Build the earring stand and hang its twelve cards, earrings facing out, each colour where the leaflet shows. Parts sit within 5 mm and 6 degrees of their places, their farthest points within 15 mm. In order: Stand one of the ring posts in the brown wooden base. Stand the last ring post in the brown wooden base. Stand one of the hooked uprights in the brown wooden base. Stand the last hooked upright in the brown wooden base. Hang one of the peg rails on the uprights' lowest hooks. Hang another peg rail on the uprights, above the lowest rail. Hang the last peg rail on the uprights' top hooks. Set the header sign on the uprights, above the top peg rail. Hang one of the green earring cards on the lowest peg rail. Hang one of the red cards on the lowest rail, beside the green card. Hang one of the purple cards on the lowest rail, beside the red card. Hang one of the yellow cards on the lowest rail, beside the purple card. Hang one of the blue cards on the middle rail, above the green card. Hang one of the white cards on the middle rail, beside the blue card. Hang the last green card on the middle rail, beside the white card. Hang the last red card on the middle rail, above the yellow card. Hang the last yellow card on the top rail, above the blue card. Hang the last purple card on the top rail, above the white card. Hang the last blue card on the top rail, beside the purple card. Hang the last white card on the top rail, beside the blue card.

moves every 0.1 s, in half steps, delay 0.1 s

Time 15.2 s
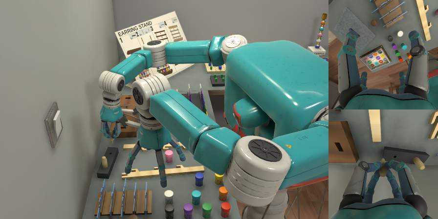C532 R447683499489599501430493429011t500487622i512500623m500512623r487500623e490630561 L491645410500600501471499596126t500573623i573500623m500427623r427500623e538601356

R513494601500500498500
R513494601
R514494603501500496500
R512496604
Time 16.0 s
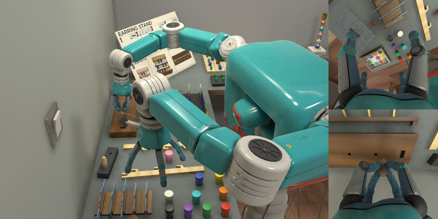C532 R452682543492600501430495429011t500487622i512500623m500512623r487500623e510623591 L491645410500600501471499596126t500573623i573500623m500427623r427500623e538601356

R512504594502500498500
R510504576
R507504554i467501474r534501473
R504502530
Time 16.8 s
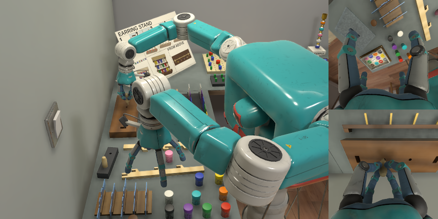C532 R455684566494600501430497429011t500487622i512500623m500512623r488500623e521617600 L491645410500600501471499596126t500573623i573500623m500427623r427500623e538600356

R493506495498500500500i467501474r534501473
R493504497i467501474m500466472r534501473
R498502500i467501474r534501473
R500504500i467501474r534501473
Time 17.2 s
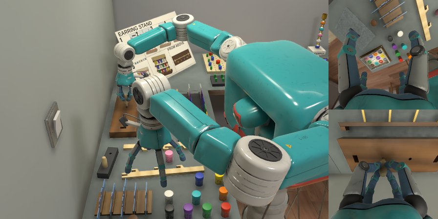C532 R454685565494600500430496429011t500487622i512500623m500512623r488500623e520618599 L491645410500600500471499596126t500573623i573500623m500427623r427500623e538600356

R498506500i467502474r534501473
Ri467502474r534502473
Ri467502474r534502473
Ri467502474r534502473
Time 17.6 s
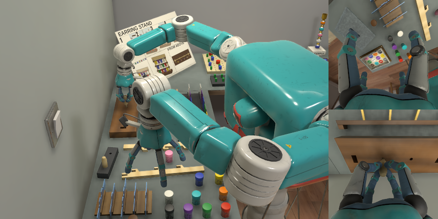C532 R453687565494600500430496429011t500487622i512500623m500512623r488500623e519619599 L491645410500600500471499596126t500573623i573500623m500427623r427500623e538600356

Ri467502474r534502473
R502500500i467502474r534502473
R502512500i467502474r534502473
R502524500i467502474r534502473
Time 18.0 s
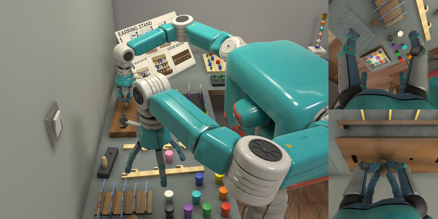C532 R453687565494600500430496429011t500487622i512500623m500512623r488500623e519619599 L491645410500600500471499596126t500573623i573500623m500427623r427500623e538600356

R502528502i467502474r534502473
R502526502i467502474r534502473
R502526502i467502475r534502473
R502526502i467502475r534502473
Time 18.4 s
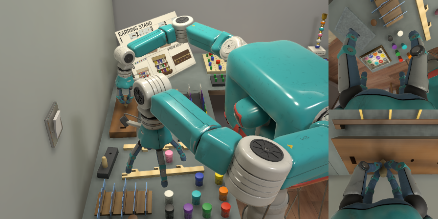C532 R453689565494600500430496429011t500488622i512500622m500512623r488500623e519621599 L491645410500600501471499596126t500573623i573500623m500427623r427500623e538600356

R502526502i467502475r534502473
R502526502i467502475r534502473
Ri467502475r534502473
Ri467502475r534502473
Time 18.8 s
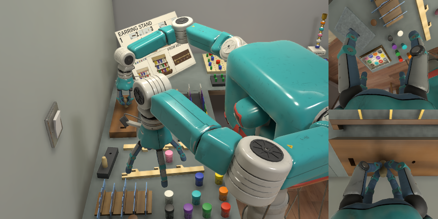C532 R453691565494600500430496429011t500488622i512500622m500512623r488500623e519621599 L491645410500600501471499596126t500573623i573500623m500427623r427500623e538601356

Ri467502475r534502473
Ri467502475r534502473
Rt500517490i474502483m500472481r527502482
R502512500t500506497i490501495m500489495r510501495
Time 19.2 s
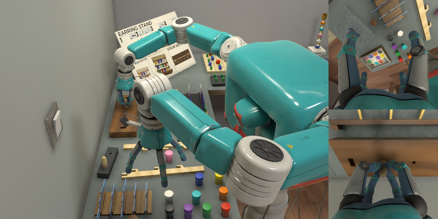C532 R453691565494600500430496429011t500488622i512500622m500512623r488500623e519621599 L491645410500600501471499596126t500573623i573500623m500427623r427500623e538601356

R502506500t500499500i501500500m500501500r499500500
R502496500500500500500t500498500i502500500m500502500r498500500
R502482500t500497500i503500500m500503500r497500500
R502456500t500496500i503500500m500503500r497500500
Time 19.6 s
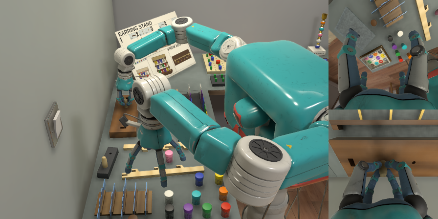C532 R453691565494600500430496429015t500486622i514500623m500514624r485500623e519621599 L491645410500600501471499596126t500573623i573500623m500427623r427500623e538601356

R502438498t500486500i513500500m500513499r487500499
R500452482498500502500t500488501i513500500m500513500r487500500
R500474461499500504500
R498490435r495500500
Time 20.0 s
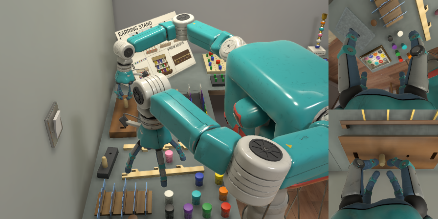C532 R453681562493600500430495429038t500473623i525500623m500525623r475500623e519618598 L491645410500600500471499596126t500573623i573500623m500427623r427500623e538600356

R498496413501500504500r498500500
R495496401
R495496399499500504500
R495496399
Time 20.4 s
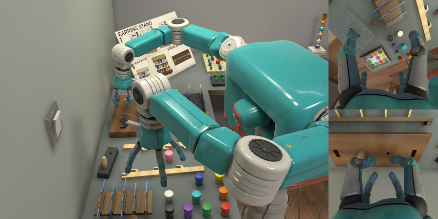C532 R452680546490600500430493429043t500472623i528500623m500528623r472500623e512622593 L491645410500600500471499596126t500573623i573500623m500427623r427500623e538600356

R494496397e447520442
R493494397501500504500
R493494397
R493496399499500504500
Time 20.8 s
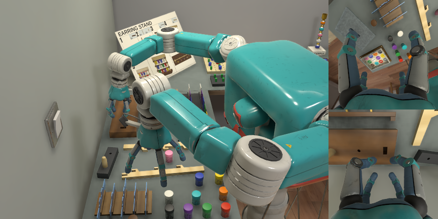C532 R450680524488599500430492429043t500472623i528500623m500528623r471500623e501626581 L491645410500600500471499596126t500573623i573500623m500427623r427500623e538600356

R493496399
R491498400499500504500
R489500398
R489504398501500504500
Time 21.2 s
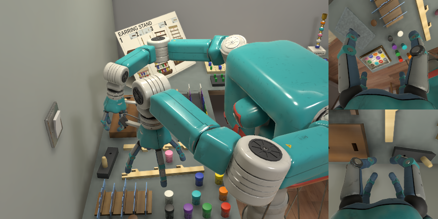C532 R448680502486599500430490429043t500472623i528500623m500528623r471500623e492630565 L491645410500600500471499596126t500573623i573500623m500427623r427500623e538600356

R487506401501500504500
R486508405499500504500
R485508411e488500415
R487508429e493496430
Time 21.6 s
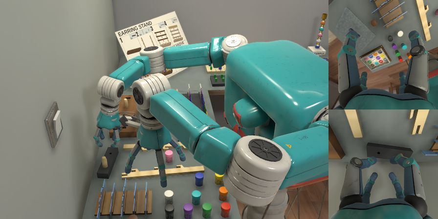C532 R445682481484599500430489429043t500472623i528500623m500528623r471500623e487632545 L491645410500600500471499596126t500573623i573500623m500427623r427500623e538600356

R492504451498500502500
R497502476
hold
hold
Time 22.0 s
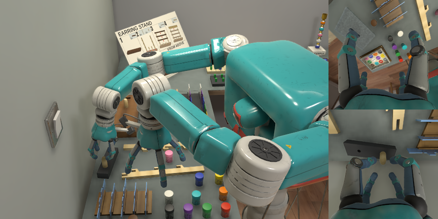C532 R443684469483599500430488429043t500472623i528500623m500528623r471500623e486632533 L491645410500600500471499596126t500573623i573500623m500427623r427500623e538600356

hold
R502510502500500502500t500505500i496500500m500494500r505500500
R505522503
R507528503t500505500i496500500
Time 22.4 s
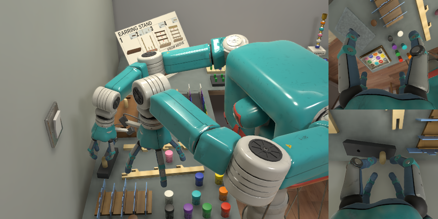C532 R443685469482598500430487429039t500474623i527500623m500527623r473500623e486633534 L491645410500600501471499596126t500573623i573500623m500427623r427500623e538600356

R504526501t500505500i496500500m500494500r505500500
R504524499t500505500i496500500m500494500r505500500
R502520500t500505500i496500500m500494500r505500500
R500510502t500505500i496500500m500494500r505500500
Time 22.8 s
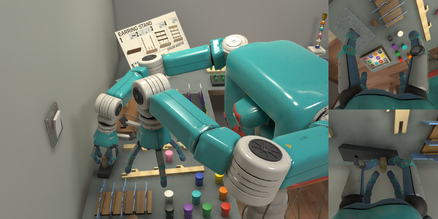C532 R444692469482598500430487429026t500480623i523500623m500520624r479500623e486636534 L491645410500600501471499596126t500573623i573500623m500427623r427500623e538600356

Rt500505500i496500500m500494500r505500500
Rt500505500i496500500m500494500r505500500
Rt500505500i495500500m500494499r505500500
Rt500502500i495500500m500498499r505500500
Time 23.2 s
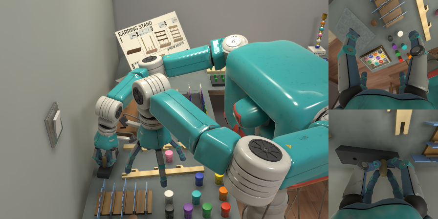C532 R444693470482598500430487429016t500485623i519500623m500515624r483500623e487637534 L491645410500600501471499596126t500573623i573500623m500427623r427500623e538600356

R502498500t500500499i495500500r505500500
Ri495500500r501500500
Rt500503499i499500500m500496499r503500499
R502494502t500510495i489500494m500486493r513500493
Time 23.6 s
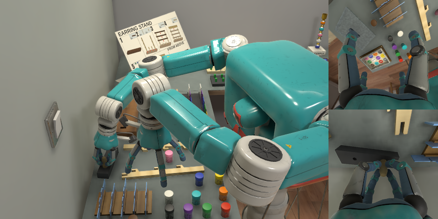C532 R444693469482598500430487429016t500485623i515500624m500515624r486500624e487637534 L491645410500600501471499596126t500573623i573500623m500427623r427500623e538600356

R502482502t500518491i479500486m500476485r524500485
R502466502t500519489i475500483m500473482r526500482
R503458503
R503460514502500498500i477500485
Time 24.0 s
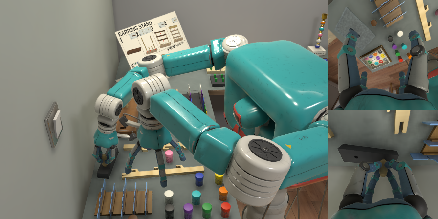C532 R444689470482598500430487429012t500487623i513500622m500513623r488500623e486635534 L491645410500600501471499596126t500573623i573500623m500427623r427500623e538600356

R508474537
R511486561499500496500
R515494583499500496500
R516494597499500496500
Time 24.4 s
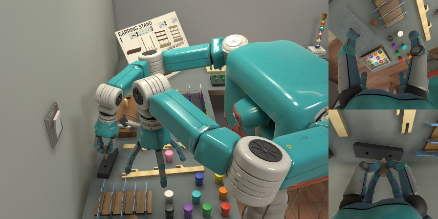C532 R445684477484599500430489429012t500487623i513500622m500513623r488500623e486633541 L491645410500600501471499596126t500573623i573500623m500427623r427500623e538600356

R517494601
R517494599501500496500e527488590
R517496599e530484586
R517496599501500496500
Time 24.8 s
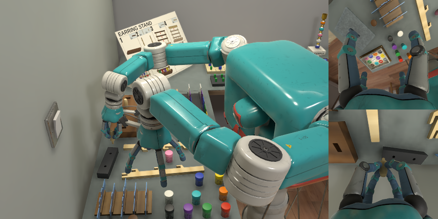C532 R448683498486599500430490429011t500487623i513500622m500513623r488500623e491632561 L491645410500600501471499596126t500573623i573500623m500427623r427500623e538600356

R517498601
R515498599499500496500
R517500599
R517502599499500496500
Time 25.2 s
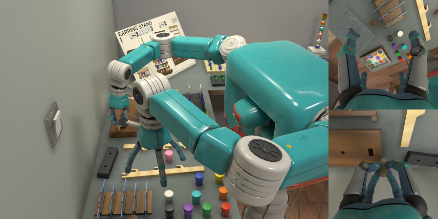C532 R451683519488599500430492429011t500487623i513500622m500513623r488500623e499629578 L491645410500600501471499596126t500573623i573500623m500427623r427500623e538601356

R516502595
R514502587502500498500
R511502569502500498500
R508502547
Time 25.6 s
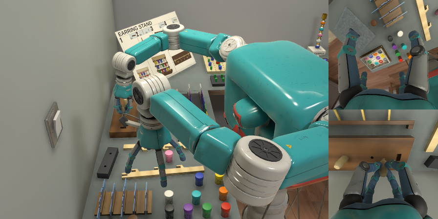C532 R454684539490600500430493429011t500487623i513500622m500513623r488500623e510625591 L491645410500600501471499596126t500573623i573500623m500427623r427500623e538601356

R505498525
hold
hold
hold
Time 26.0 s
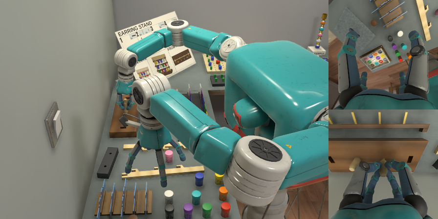C532 R455684546491600500430494429011t500487623i513500622m500513623r488500623e513623595 L491645410500600501471499596126t500573623i573500623m500427623r427500623e538601356

R495502497
R491506496502500502500
R491506498
R496502499
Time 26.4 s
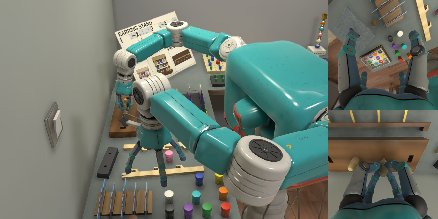C532 R454685545491600501430494429011t500487623i513500622m500513623r488500623e512624594 L491645410500600500471499596126t500573623i573500623m500427623r427500623e538601356

R498502500
R498504500
R498504500
R500500500
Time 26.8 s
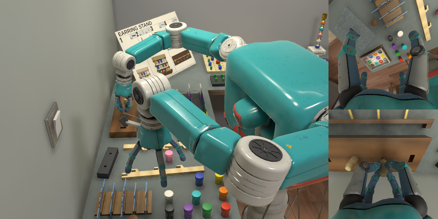C532 R453687545491600501430494429011t500487623i513500622m500513623r488500623e512625593 L491645410500600500471499596126t500573623i573500623m500427623r427500623e538601356

Rt500519489i475500483m499473482r526500482
Rt500520488i474500481m499472480r528500480
R502500500m499472480
R502514500m499472480
R504526499t500521487i473500480m499470479r529500479
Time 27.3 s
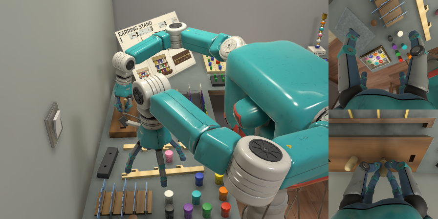C532 R453687545491600501430494429011t500488623i513500622m500512623r488500623e512625593 L491645410500600500471499596126t500573623i573500623m500427623r427500623e538601356

R504530501t500523485i470500477m499468475r532500475
R502526502t500524484i469500476m499467474r533500474
R502526500t500524483m500466473
R502526500
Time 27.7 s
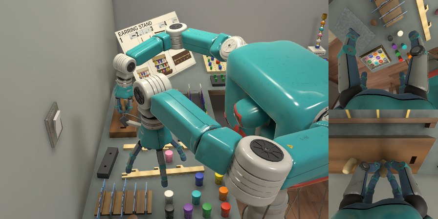C532 R453689545490599501430494429011t500488623i513500622m500512623r488500622e512626593 L491645410500600501471499596126t500573623i573500623m500427623r427500623e538601356

R504528499
R502528500
hold
hold
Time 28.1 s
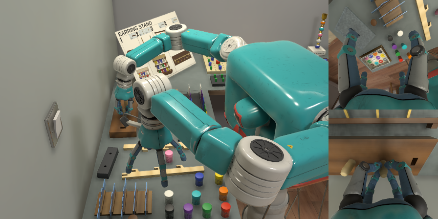C532 R453691545490599501430494429011t500488622i513500622m500512623r488500622e511627593 L491645410500600501471499596126t500573623i573500623m500427623r427500623e538601356

hold
R504518501
hold
hold
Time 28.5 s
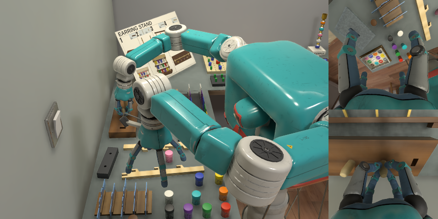C532 R453691545490599501430493429011t500488622i513500622m500512623r488500622e511627593 L491645410500600501471499596126t500573623i573500623m500427623r427500623e538601356

R504518501
R504524501
R504528501
R504532501
R503536503
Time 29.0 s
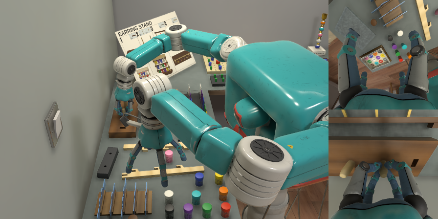C532 R453691545489599501430493429011t500488622i512500622m500512622r488500622e511627593 L491645410500600501471499596126t500573623i573500623m500427623r427500623e538601356

R505536503
R505538503
hold
R505540503
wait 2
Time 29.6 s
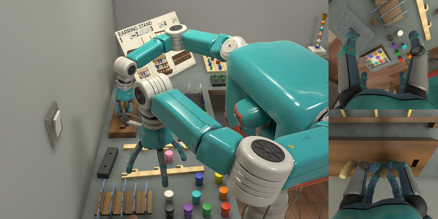C532 R453692545488599501430492429011t500488622i512500621m500512622r488500622e512628593 L492645410499600501471499596126t500573623i573500623m500427623r427500623e538601356

R503540503
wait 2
R502528502500500498500t500521487i474500482m500470479r529500479
R502518500500500500500t500509495i488500494m500486493r513500493
R502514500t500499500i500500501m500500501r500500501
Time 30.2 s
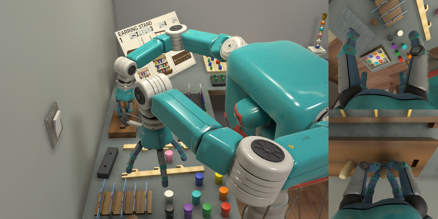C532 R453692545488599501430492429011t500488622i512500621m500512623r488500622e512628593 L491645410500600501471499596126t500573623i573500623m500427623r427500623e538601356

R502506500t500498500i501500500m500502500r499500500
R502486500t500497500i502500500m500503500r498500500
R500460502t500497500i503500500m500503499r497500499
R502448502t500494500i507500500m500507499r493500499
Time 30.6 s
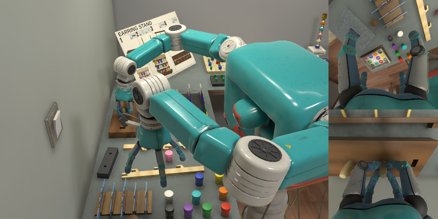C532 R453690545489599501430493429017t500484623i515500622m500515623r485500623e512627593 L491645410500600500471499596126t500573623i573500623m500427623r427500623e538601356

R502454500i509500501m500506500
R500472502i505500501
hold
Rr499500501
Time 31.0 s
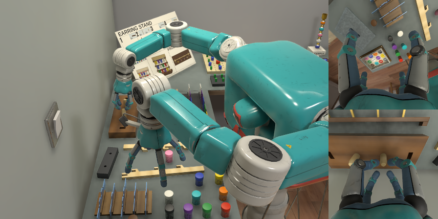C532 R453683545489599501430493429028t500479623i522500623m500521623r479500622e512623593 L491645410500600501471499596126t500573623i573500623m500427623r427500623e538601356

hold
hold
hold
R502500500
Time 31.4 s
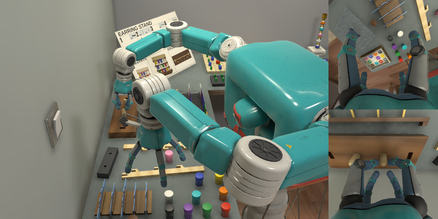C532 R453683545489599501430493429028t500479623i522500623m500521623r478500623e512623593 L491645410500600500471499596126t500573623i573500623m500427623r427500623e538601356

hold
hold
hold
R502494500 L502494500
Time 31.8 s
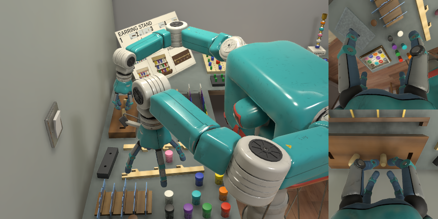C532 R453683545489599501430493429028t500479623i522500623m500521623r478500623e512623593 L491645410500600500471499596126t500573623i573500623m500427623r427500623e538601356

R502480500e502494500 L502480500e500492500
R502464500e502484500 L502464500e498478500
R500450502e504474499 L502450502e498466502
R500444502e502470500 L502444502e500460502
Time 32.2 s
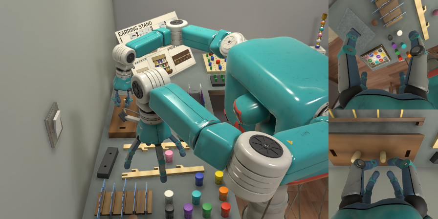C532 R453678545489599501430493429028t500479623i522500623m500521623r478500623e512622593 L491639410500600501471499596126t500573623i573500623m500427623r427500623e538598356

R502444500e502470500 L502446502e501460504
R502458500e502474500 L502460500e500468502
R502464500e502476500 L500462500e500470500
R500460500e502472498 L500458500e500466502
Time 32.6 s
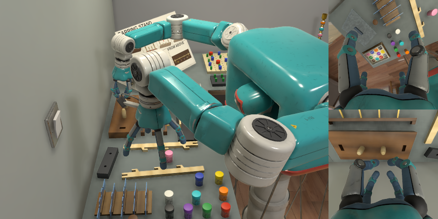C532 R453668545489599501430493429028t500479623i522500623m500521623r478500623e513615593 L491630410500600500471500596126t500573623i573500623m500427623r427500623e538590357

R500458500e502474498 L502458502e500466502
R502468502e502480500 L502468502e500472498
R502482502e504490499 L502482500e500484498
R502494500
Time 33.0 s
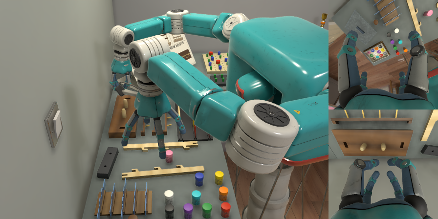C532 R453660545489599501430493429028t500479623i522500623m500521623r478500623e513610593 L491622410500600501471499596126t500573623i573500623m500427623r427500623e538583357

hold
hold
hold
R504502479500494500500t500497500i502500500m500503500r498500499 L502496502
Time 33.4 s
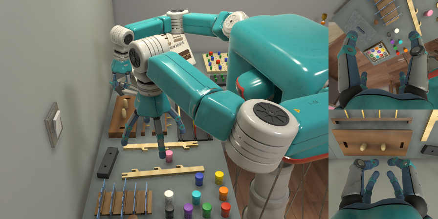C532 R453661545489599501430493429028t500479623i522500623m500521623r478500623e513610592 L491622410500600500471500596126t500573623i573500623m500427623r427500623e538582357

R505514454500488498500t500496500i504500500m500504500r497500499
R507526429500480498500r497500500
R508532412502476498500
R509534400501472496500
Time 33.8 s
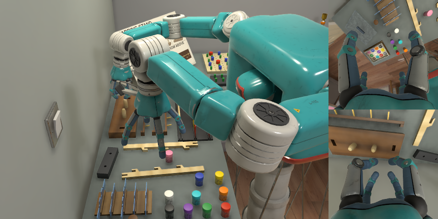C532 R454665534490600499438493422035t500475623i525500623m500524623r476500623e509613588 L491622410500600500471500596126t500573623i573500623m500427623r427500623e538582357

R511536397501472496500
R511538397501472496500
R509536400499472496500
R509536398500472498500
